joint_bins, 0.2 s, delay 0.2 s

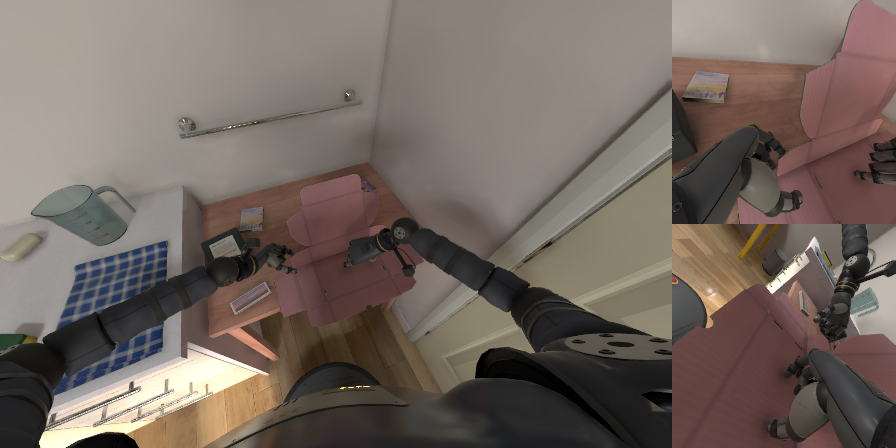R joints 22 39 -44 94 74 -57 -75, 467 -148 17, 25 3 -97, -9 100 1, 41, tips 12 9 124, 14 85 125, 6 44 69, -10 40 61, -21 40 55. L joints 38 45 -75 97 45 -25 82, 489 65 51, -14 -74 -65, -97 -4 24, 36, tips 15 -11 124, 15 -82 125, 6 -44 75, -10 -40 66, -21 -39 60. Torso joints 787. Base. Head -10 52. Camera 121 -12 692, 61 -11 -79, -17 -98 0

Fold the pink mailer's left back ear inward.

128 128 128 128 128 128 128 109 128 126 129 128 130 129 128 128 128 128 129 128 128 128 129 119 122 136 146 103 98 146 97 128 128 128 128 128 128 128 128 128 128 128 128 128 128 128 128 128 128 128 128 128
